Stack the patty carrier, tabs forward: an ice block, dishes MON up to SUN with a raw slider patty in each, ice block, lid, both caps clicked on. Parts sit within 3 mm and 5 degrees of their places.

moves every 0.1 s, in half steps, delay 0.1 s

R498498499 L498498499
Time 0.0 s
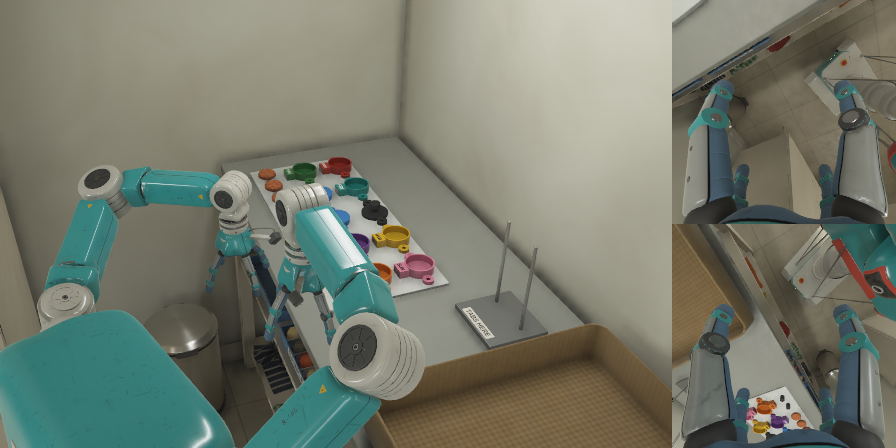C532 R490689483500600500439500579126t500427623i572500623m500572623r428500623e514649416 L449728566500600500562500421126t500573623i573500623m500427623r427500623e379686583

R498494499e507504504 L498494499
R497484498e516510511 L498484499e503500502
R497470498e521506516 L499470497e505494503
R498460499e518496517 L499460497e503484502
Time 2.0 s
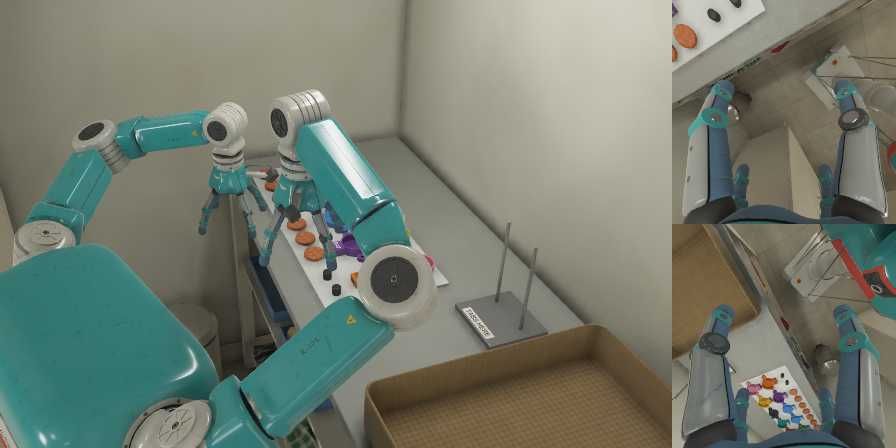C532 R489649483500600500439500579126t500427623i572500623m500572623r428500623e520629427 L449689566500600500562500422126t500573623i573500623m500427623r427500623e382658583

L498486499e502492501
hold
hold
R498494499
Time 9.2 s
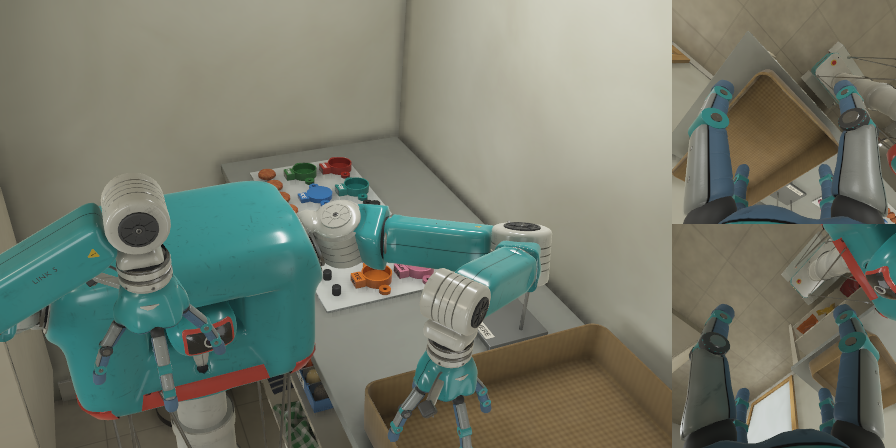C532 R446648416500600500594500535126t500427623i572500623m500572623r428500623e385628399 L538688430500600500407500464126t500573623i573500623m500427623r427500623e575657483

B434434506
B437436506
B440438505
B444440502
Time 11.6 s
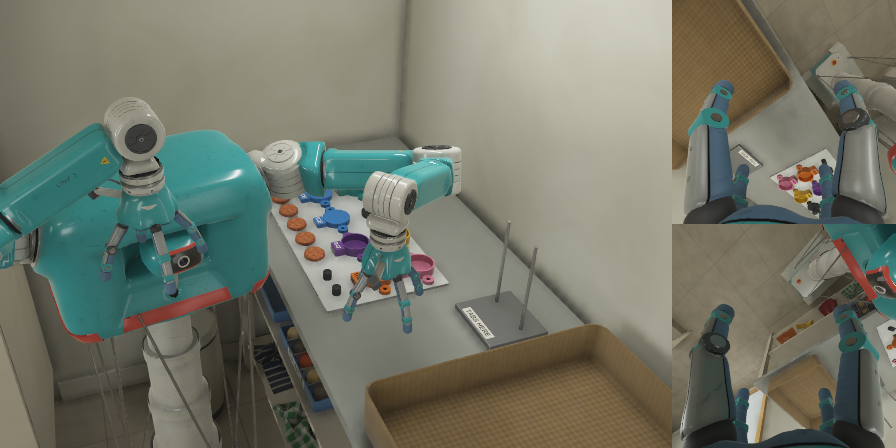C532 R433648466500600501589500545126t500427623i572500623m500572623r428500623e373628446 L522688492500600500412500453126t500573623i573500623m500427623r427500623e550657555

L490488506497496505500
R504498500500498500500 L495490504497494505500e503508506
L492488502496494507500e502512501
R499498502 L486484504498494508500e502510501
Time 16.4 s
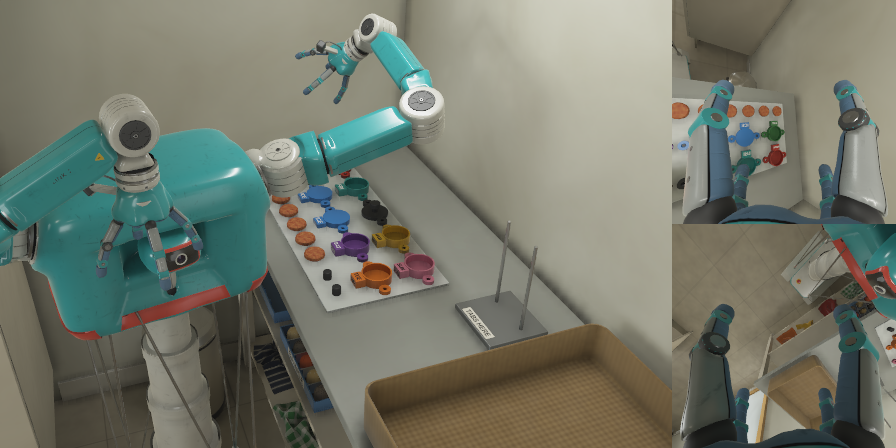C532 R432648468500600500589500546126t500427623i572500623m500572623r428500623e373628446 L487659685429561536442421519126t500573623i573500623m500427623r427500623e548647600

L406468571496522564500
L423470569492528564500
L440476570487534561500
L459486573482538557500
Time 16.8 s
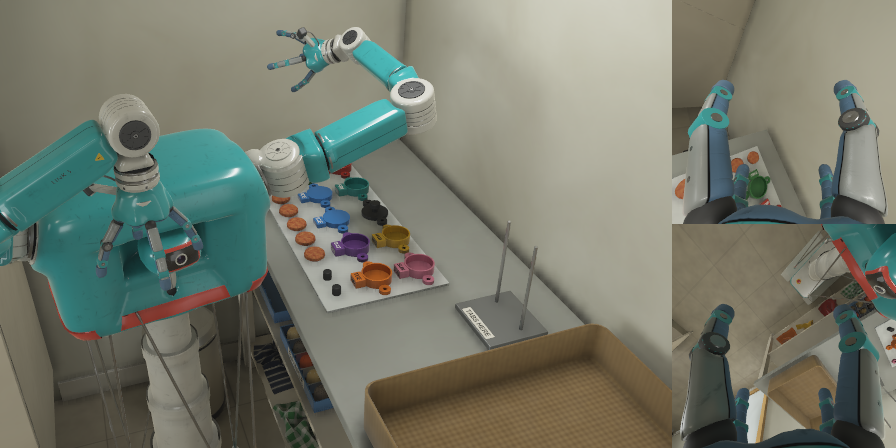C532 R432648468500600500589500546126t500427623i572500623m500572623r428500623e373629446 L470653701418527550488406532126t500573623i573500623m500427623r427500623e544646609

L475498578478542552500
L491512577474546547500
L507522575470550545500
L518528570467554543500
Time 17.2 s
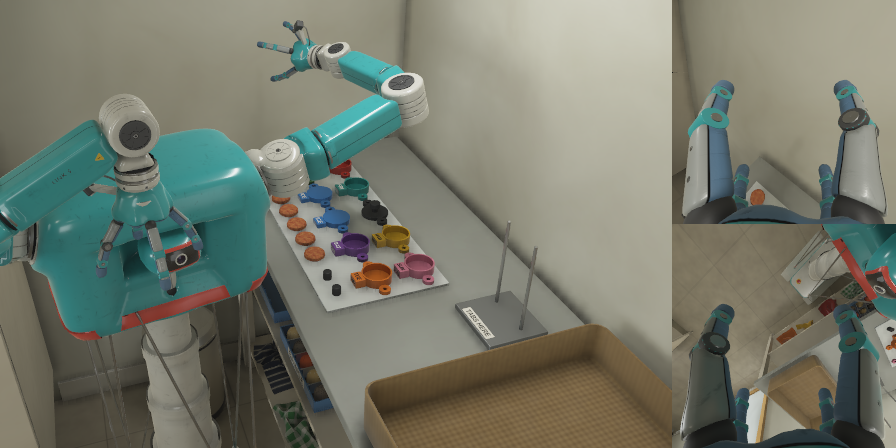C532 R432648468500600500589500546126t500427623i572500623m500572623r428500623e373629446 L468655718432511572534418545126t500573623i573500623m500427623r427500623e540646616

L530532565464556544500
L536530554461556545500
L537522544461554545500
L534514530461548545500
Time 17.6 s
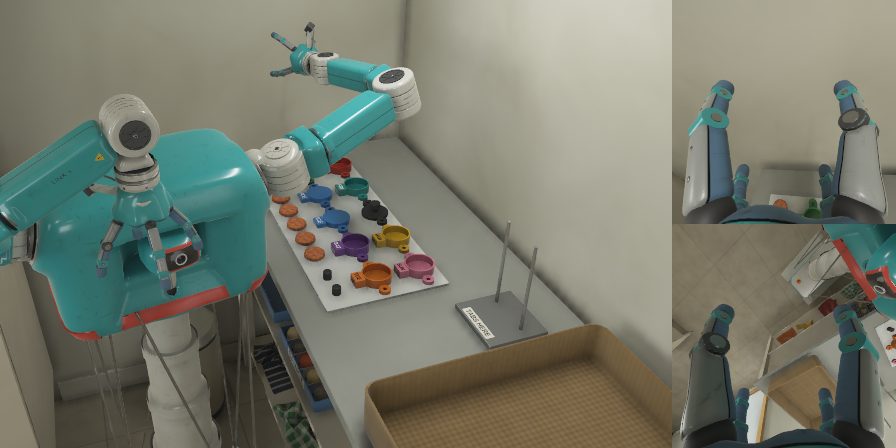C532 R432648468500600500589500546126t500427623i572500623m500572623r428500623e373629446 L475661729458515589571444543126t500573623i573500623m500427623r427500623e537645620

L529504518464542549500
L520496509466538549500
L513490501466534549500
L507488495466530549500
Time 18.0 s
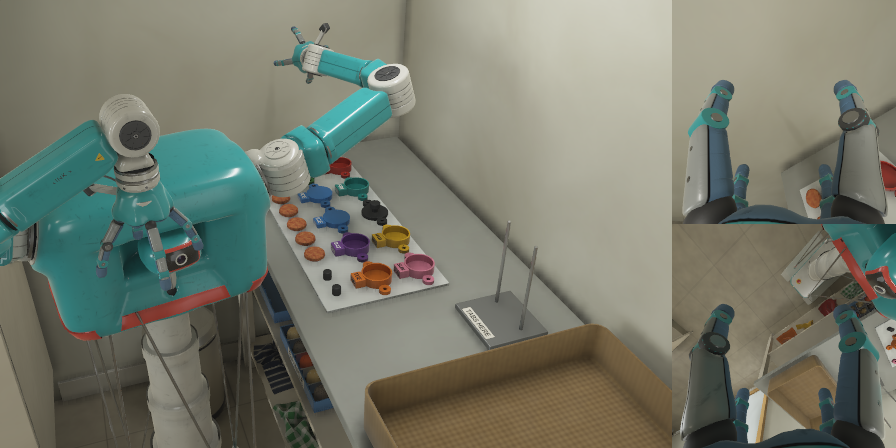C532 R432648468500600500589500546126t500427623i572500623m500572623r428500623e373629446 L481662732480531593597490524126t500573623i573500623m500427623r427500623e534644624

L503488490467528548500
L500488488466526545500
L499490486465524542500
L501496482462522536500
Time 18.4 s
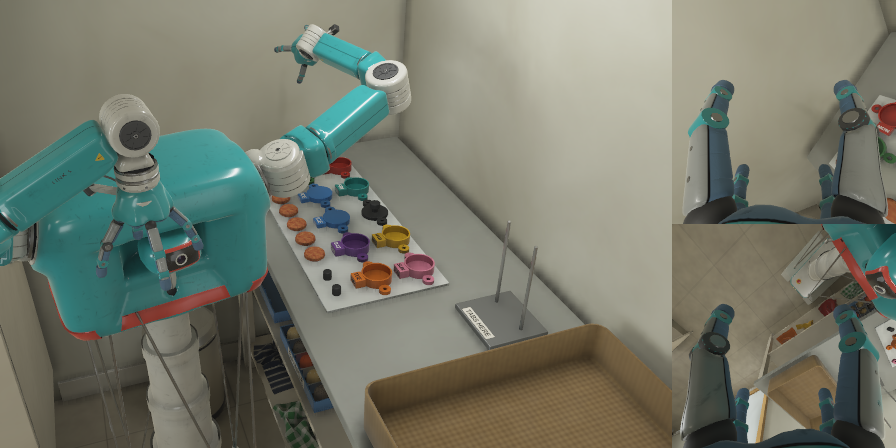C532 R432648468500600500589500546126t500427623i572500623m500572623r428500623e373629446 L482661730484546587597524505126t500573623i573500623m500427623r427500623e533643625

L507504479459520528500
L513510477457520520500
L522518478457518511500
L525522480460512503500
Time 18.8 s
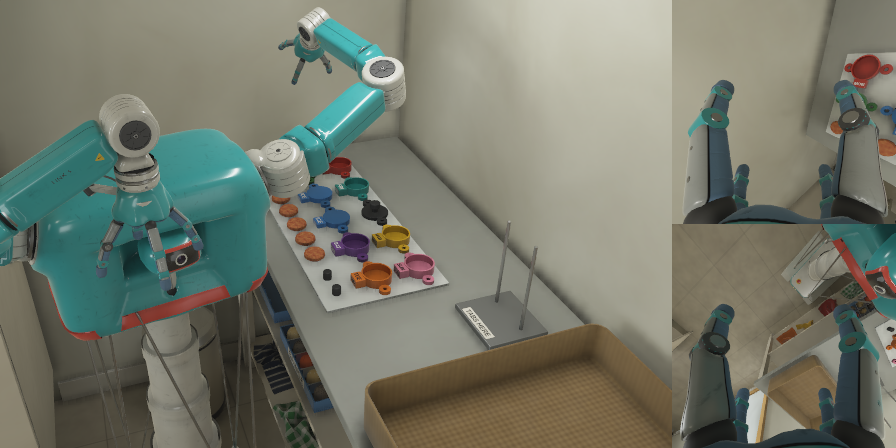C532 R432648468500600500589500546126t500427623i572500623m500572623r428500623e373629446 L485664724487571569589539477126t500573623i573500623m500427623r427500623e529641628

L530524480463510497500
L532526479464508494500
L532526479465504492500
L532524479468502491500e487506516
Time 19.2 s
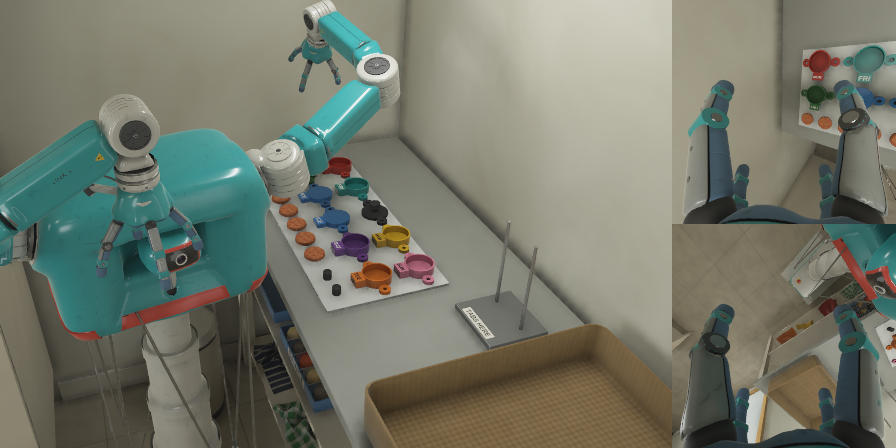C532 R432648468500600500589500546126t500427623i572500623m500572623r428500623e373629446 L491669720492586551588530464126t500573623i573500623m500427623r427500623e527641630

L531522478470502492500e489510515
L531520478472500493500
L526516478473500494500
L522516478473498494500
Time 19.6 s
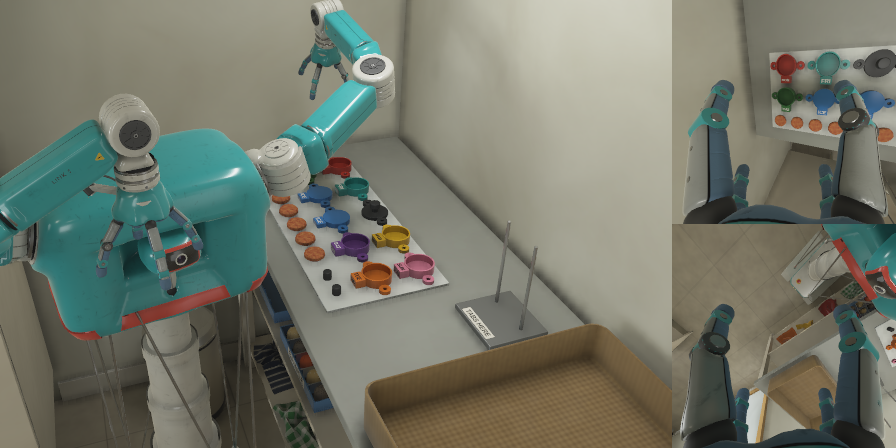C532 R432648468500600500589500546126t500427623i572500623m500572623r428500623e373628446 L497674714497595531589516458126t500573623i573500623m500427623r427500623e525642633

L519514478475498495500
L518510480479498497500
L514508483481498496500
L511506484483498497500
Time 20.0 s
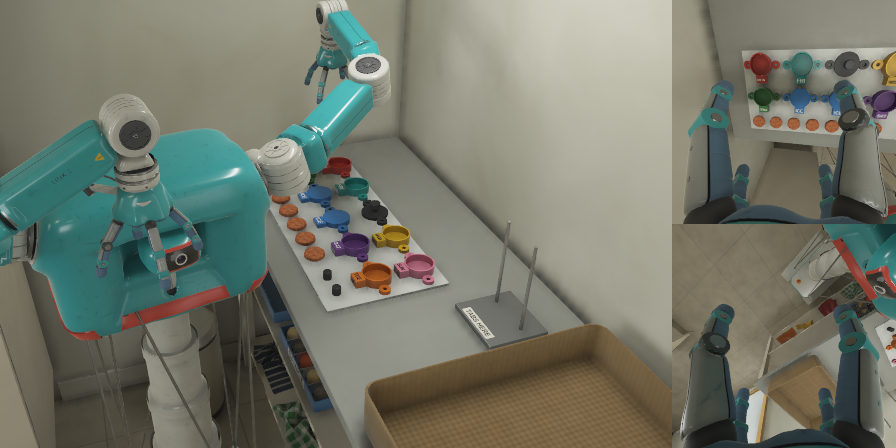C532 R432648468500600500589500546126t500427623i572500623m500572623r428500623e373629446 L502678709500599512590505458126t500573623i573500623m500427623r427500623e522643635

L511506485487498499500
L510504487488498500500
L509502489488500500500
L504500493491500500500
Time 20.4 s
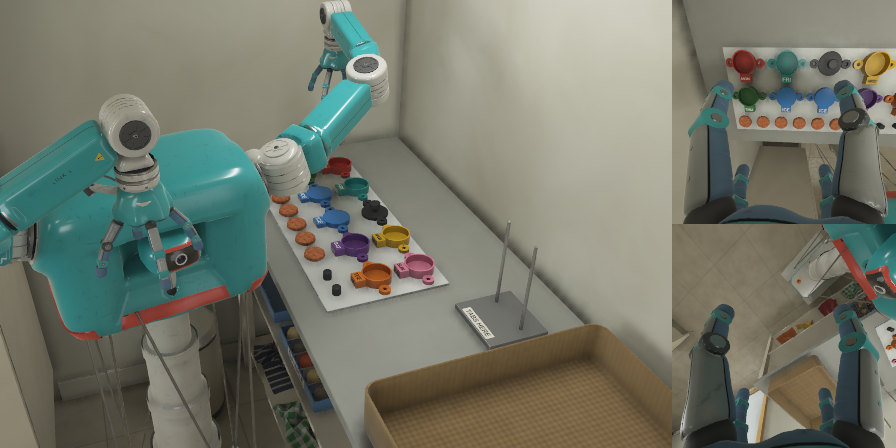C532 R432648468500600500589500546126t500427623i572500623m500572623r428500623e373629446 L504679705500600502591501458126t500573623i573500623m500427623r427500623e521643636

L500500496
L499500497498500499500
L501498498
hold
